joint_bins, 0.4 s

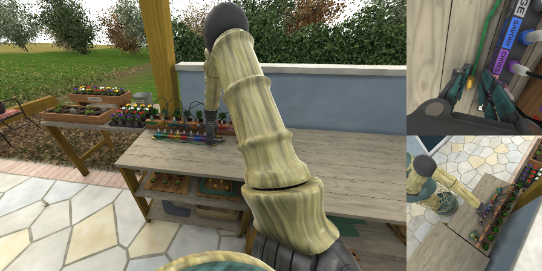R joints 136 13 -23 98 12 -36 100, 709 -534 41, 1 -1 -100, 70 -71 1, 29. Torso joints 570. Base. Head -36 35. Camera 120 -51 616, 66 -48 -57, -59 -81 0

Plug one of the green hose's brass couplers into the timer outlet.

125 130 129 128 129 131 128 1 128 128 128 128 128 128
